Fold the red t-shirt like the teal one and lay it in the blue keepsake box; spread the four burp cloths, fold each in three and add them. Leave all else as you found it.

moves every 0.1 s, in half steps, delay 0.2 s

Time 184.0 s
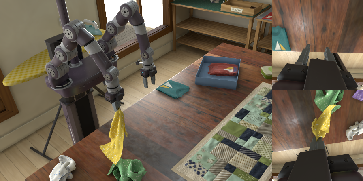C534 R454729539500600500431500428005e414618561 L500742616500600500420500441048e479620628

R496456502e502458499 L498456501e502458499
R496456502e502456499 L498456501e502458499
R496454502e502456499 L496454502e502458499
R498454501e502456499 L498452501e502456499
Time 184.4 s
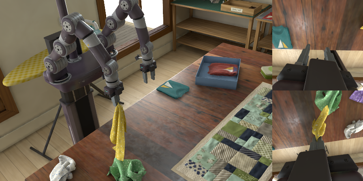C534 R454719539500600500431500428005e414607561 L500731616500600500420500441048e479608628

R497452499e502456499 L498452501e500456500
R497452499e500456500 L498454501e500456500
R498456501e502458499 L498456501e502458499
R496464502e505462498 L498462501e507462497
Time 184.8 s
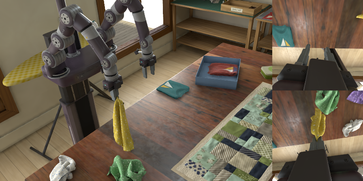C534 R454710539500600500431500428005e414597561 L500722616500600500420500441048e479598628

R498474501e509468496 L498474501e510472493
R498486501 L496486502e506486495
R498494501
hold
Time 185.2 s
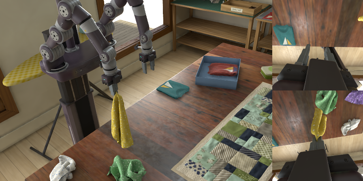C534 R454703539500600500431500428005e415591560 L500715616500600500420500441048e480592627

hold
L498498501
hold
B500501500
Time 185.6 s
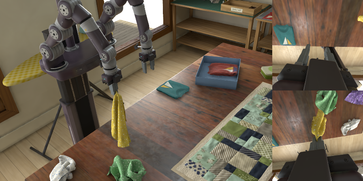C534 R454703539500600500431500428005e415591560 L500715616500600500420500441048e480592627

B500508500
B500521500
B499534500
B499546500
